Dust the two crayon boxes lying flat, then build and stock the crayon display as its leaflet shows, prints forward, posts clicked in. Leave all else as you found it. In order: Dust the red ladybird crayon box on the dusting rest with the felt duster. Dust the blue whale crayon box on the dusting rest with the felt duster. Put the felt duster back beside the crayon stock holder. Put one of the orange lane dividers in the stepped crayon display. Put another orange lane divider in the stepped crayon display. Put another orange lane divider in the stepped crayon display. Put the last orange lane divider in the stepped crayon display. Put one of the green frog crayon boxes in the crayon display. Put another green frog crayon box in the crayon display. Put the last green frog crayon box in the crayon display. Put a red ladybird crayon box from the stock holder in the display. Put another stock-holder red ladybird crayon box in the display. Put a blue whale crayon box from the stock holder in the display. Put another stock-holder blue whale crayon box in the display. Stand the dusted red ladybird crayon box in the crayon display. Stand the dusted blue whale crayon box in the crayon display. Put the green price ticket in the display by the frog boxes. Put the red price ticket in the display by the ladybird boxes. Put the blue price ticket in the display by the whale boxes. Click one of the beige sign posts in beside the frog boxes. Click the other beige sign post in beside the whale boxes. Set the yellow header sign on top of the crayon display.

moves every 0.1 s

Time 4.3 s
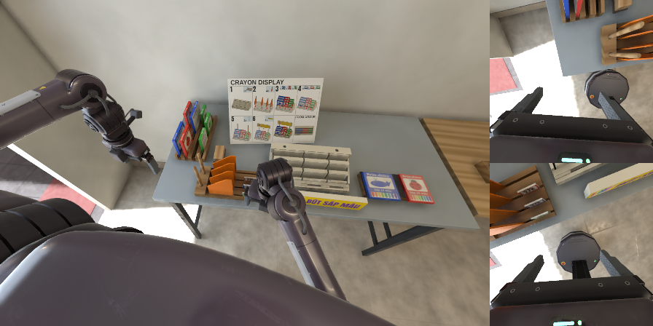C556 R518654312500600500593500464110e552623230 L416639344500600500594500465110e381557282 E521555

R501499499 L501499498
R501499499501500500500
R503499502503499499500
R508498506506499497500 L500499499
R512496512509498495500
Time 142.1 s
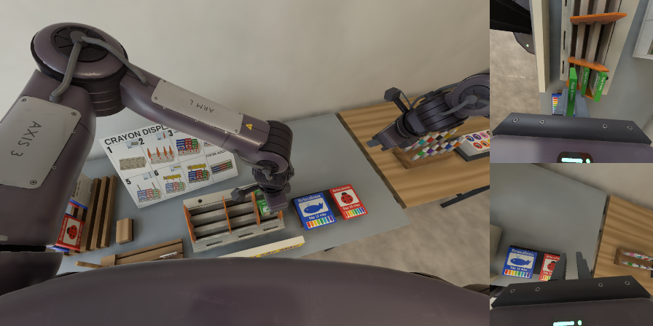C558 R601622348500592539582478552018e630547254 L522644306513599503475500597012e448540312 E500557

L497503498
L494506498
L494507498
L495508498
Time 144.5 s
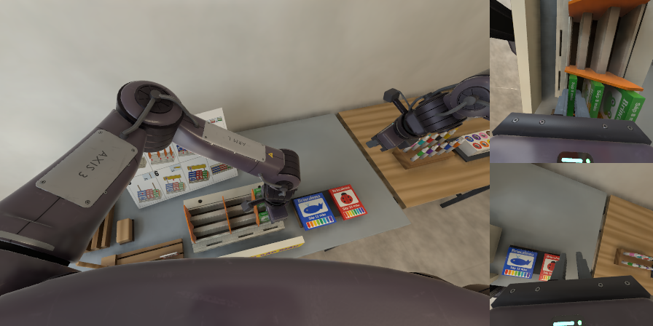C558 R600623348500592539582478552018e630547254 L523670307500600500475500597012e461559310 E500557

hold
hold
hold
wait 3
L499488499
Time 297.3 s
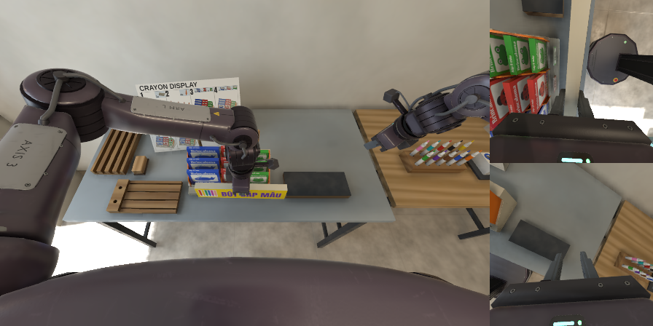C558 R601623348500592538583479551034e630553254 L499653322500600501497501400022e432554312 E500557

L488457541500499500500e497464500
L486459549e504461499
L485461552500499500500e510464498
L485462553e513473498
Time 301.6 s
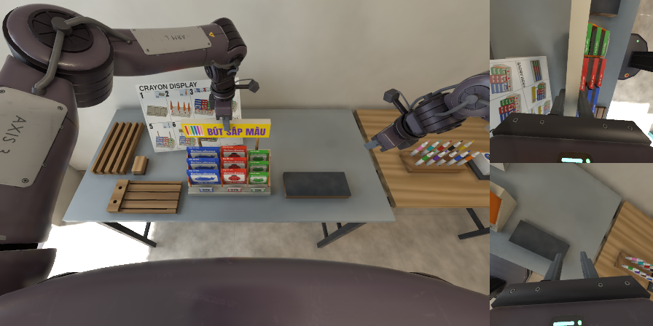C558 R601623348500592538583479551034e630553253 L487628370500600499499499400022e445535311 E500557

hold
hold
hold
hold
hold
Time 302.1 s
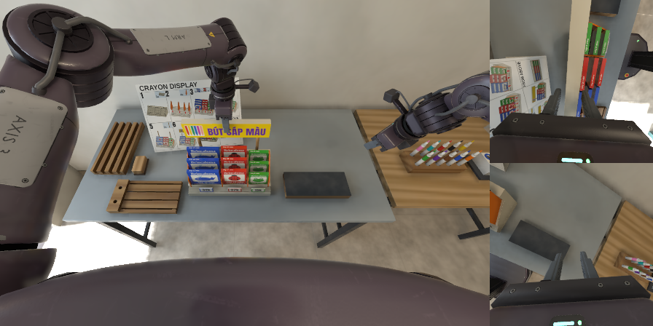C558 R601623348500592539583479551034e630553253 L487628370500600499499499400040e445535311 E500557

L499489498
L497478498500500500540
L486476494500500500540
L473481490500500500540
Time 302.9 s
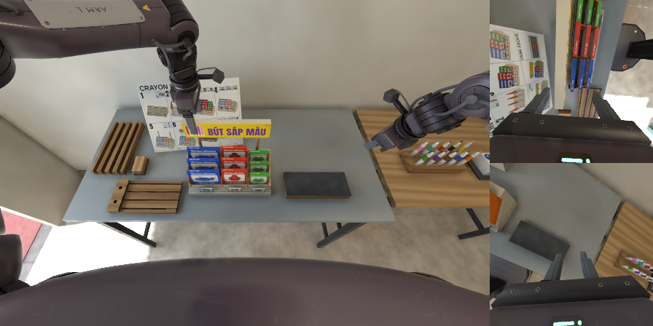C558 R601623348500592539583478551034e630553253 L464616364500600500500500400083e421525305 E500557

L448490483
L452491484
L460493487
L470495490
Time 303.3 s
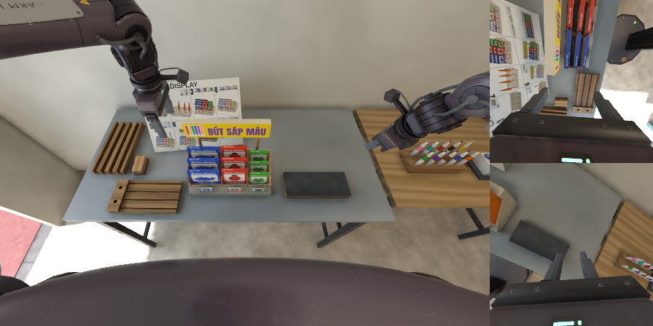C558 R601623348500592539583479551034e630553254 L442611357500600500499500400090e405523296 E500557

L483497494
hold
hold
L500499499
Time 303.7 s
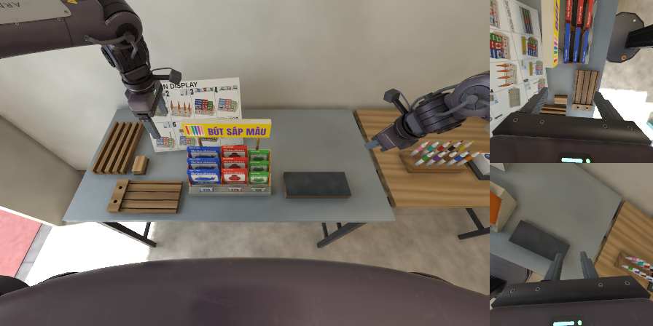C558 R601623348500592538583479551034e630553254 L439611357500600500500500400090e403522294 E500557

hold
hold
hold
L498499499
hold
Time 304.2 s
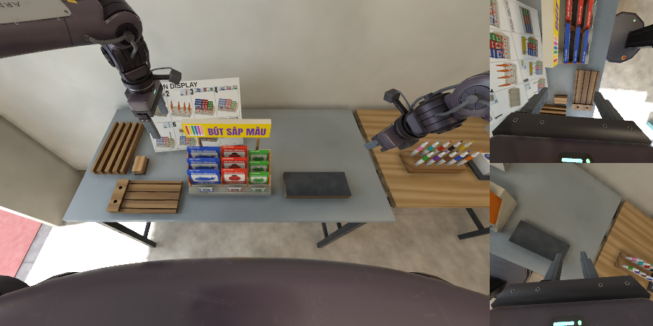C558 R601623348500592539583478551034e630553254 L439611357500600500500500400090e403522294 E500557

hold
hold
hold
hold
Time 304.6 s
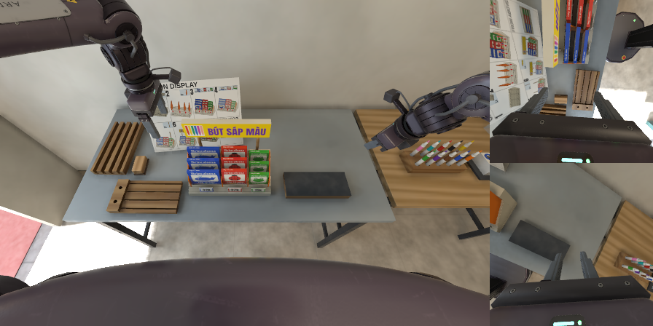C558 R601623348500592539583479551034e630553253 L439611357499600500500500400090e403522294 E500557

hold
hold
hold
hold
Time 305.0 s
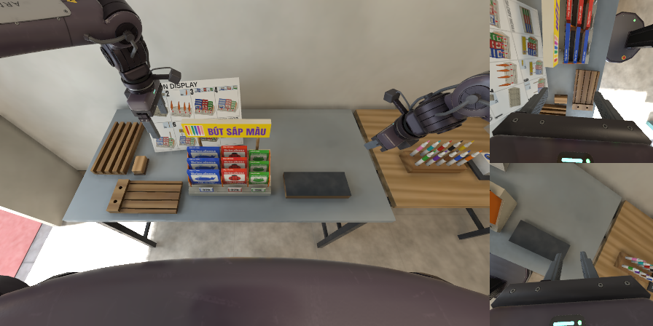C558 R601623348500592539583479551034e630553254 L439611357500600500500500400090e403522294 E500557

done
